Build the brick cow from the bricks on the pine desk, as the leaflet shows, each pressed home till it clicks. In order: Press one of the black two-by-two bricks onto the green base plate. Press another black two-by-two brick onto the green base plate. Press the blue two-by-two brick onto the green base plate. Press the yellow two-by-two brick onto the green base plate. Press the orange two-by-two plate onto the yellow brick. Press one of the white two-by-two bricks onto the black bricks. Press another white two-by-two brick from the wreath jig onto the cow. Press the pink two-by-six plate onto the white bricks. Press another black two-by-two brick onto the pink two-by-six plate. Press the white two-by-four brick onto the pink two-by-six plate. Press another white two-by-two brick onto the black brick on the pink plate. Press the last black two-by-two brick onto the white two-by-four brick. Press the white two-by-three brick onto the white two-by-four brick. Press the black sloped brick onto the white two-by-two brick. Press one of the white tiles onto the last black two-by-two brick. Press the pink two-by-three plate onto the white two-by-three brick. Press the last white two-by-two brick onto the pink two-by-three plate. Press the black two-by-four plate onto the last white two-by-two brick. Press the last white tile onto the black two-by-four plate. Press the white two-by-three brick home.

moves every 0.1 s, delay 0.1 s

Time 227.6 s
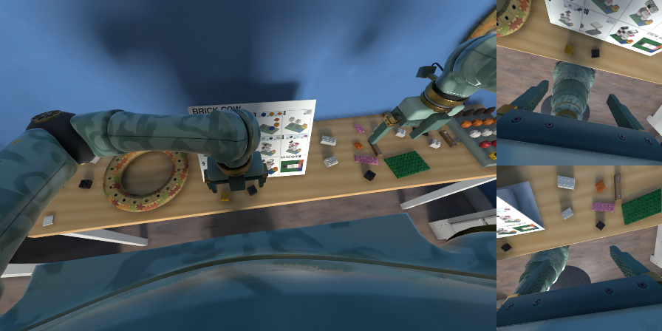C562 R599602325500600499599500514110e635539262 L492611294500600500599500513110e421563296

hold
L496500500500501500500
L490500501500502500460
L478501503500505500460
R499499499 L464502506500508500466
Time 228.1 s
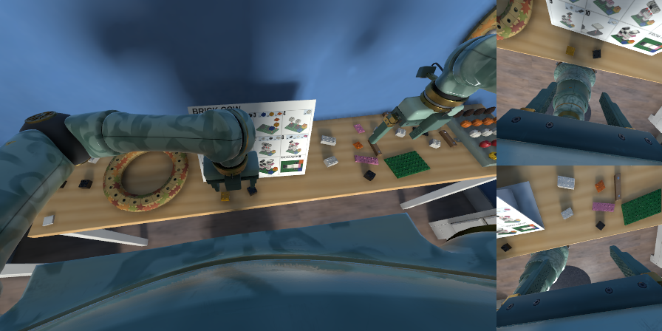C562 R599602325500600499599500514110e634539262 L487611294499600500600501509070e415563295

L451503508500511500500e453507476
L443504509500514500500e448508467
L439504509500517500500e447505461
L438504510501519500500e451502458
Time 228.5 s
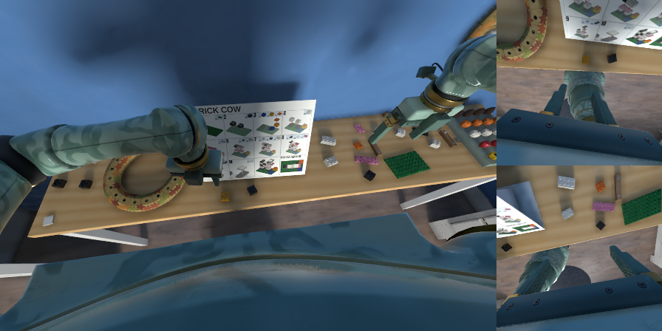C562 R599602325500600499599500514110e635539262 L464613298500600500599500489046e394565281

L438505510501520500500e456499456
L438504510500520500500e462496456
L438504511500521501500
L438504510501522501500
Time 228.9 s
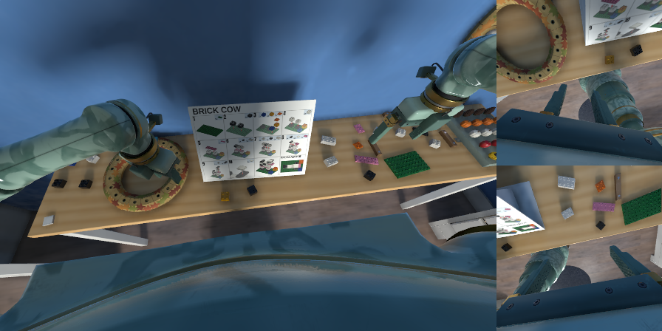C562 R599602325500600499599500514110e635539262 L436615302500600500591500460046e377564262

L438504510501523500500
L438505510501524500500
L438505511501524501500
L438504511501523501500
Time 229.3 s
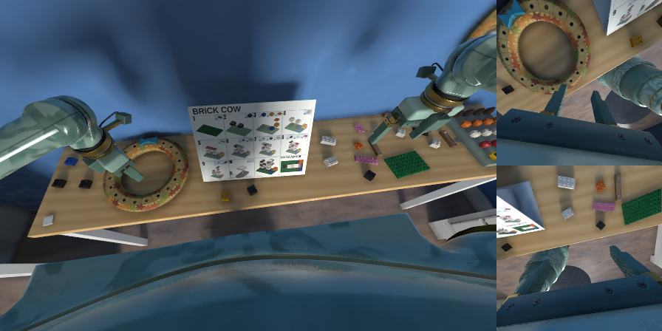C562 R599602325500600499599500514110e635539262 L409617306500600500572500431046e368558248

L438504510501523501500
L438504509501523501500
L438504510501523501500
L438504510501522501500
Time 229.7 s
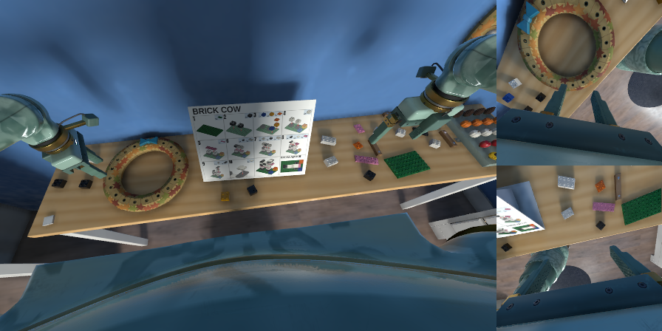C562 R599602325500600499599500514110e635539262 L382619310500600500545500411046e365555241

L438504511501521501500
L439504511500520501500
L440504510500518501500
L441504511501516501500
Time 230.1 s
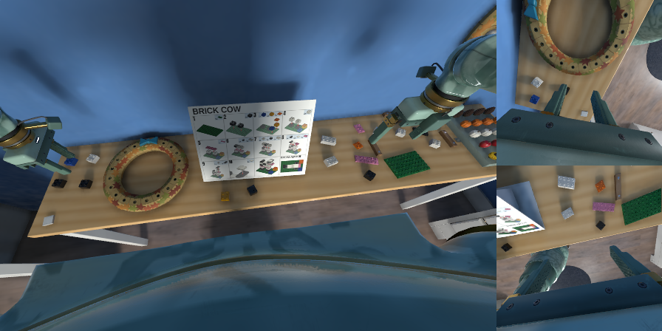C562 R599602325500600499599500514110e635539262 L355620314501600500518499402046e367556244

L448504510501514501500
L459503508501511501500
L471502506501507502500
L482501504500505502500
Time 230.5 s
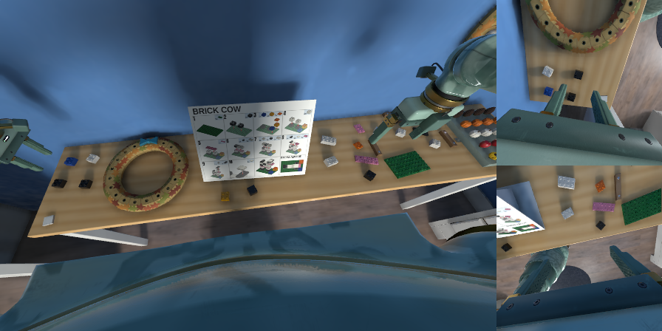C562 R599602325500600499599500514110e635539262 L336622317501600500502500400046e371558254

L491500503
hold
hold
hold
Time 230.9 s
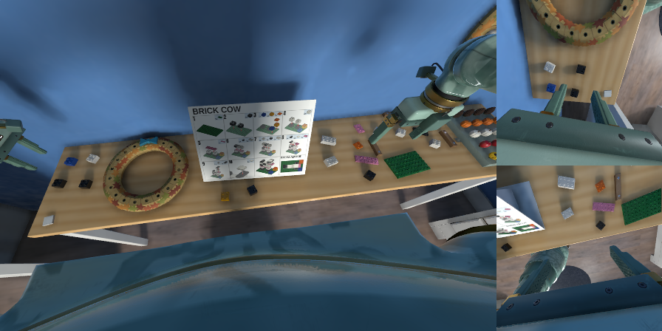C562 R599602325500600499599500514110e635539262 L334622318500600500499500400046e372558257

hold
R500502500 L500502500
R500507500e500506501 L500507500e501510501
R500513500e500512501 L500514500e500519501
R500520500e500515501 L501521500e499524500
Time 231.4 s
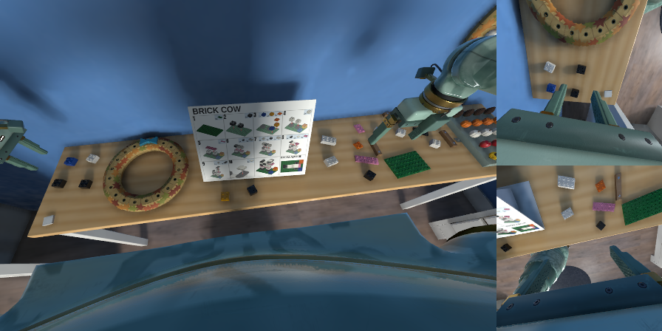C562 R599603324500600499599500514110e635540262 L334622317500600500499500400046e372561257

R500524500e500516502 L500525500e500525501
R500521500e500514502 L500521500e499522501
R501517499e500512502 L500517500e498519500
R501515500500500500500e500511502 L500516499e497518499
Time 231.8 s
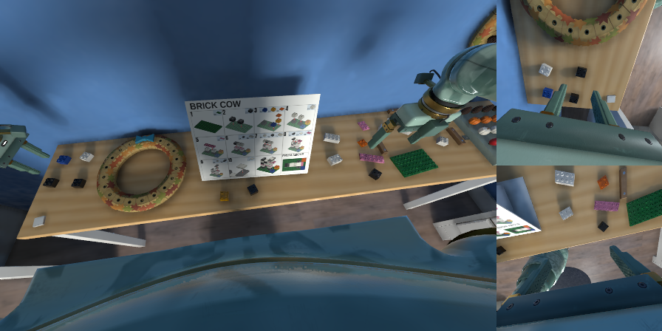C562 R599604322500600499599500514110e635538260 L334624315500600500499500400046e372561255

R500517499e500512502 L500516499500500499500e497518499
R500516500e500512502 L500516500e497519499
R500519499e500512502 L500519500e497521499
R500519500500500500500e500512502 L500520500e497522499
